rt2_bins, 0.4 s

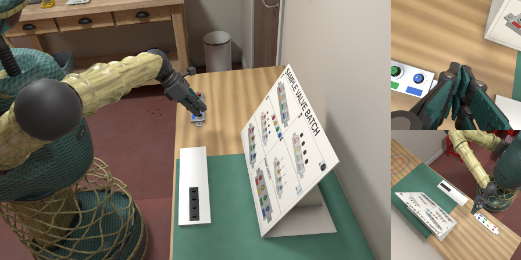R 640 73 94, 52 10 -85, 20 -98 1, 2. Base. Camera 839 -838 766, -18 75 -64, 98 15 -10

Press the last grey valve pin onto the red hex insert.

0 119 204 128 128 128 138 255 128 128 128
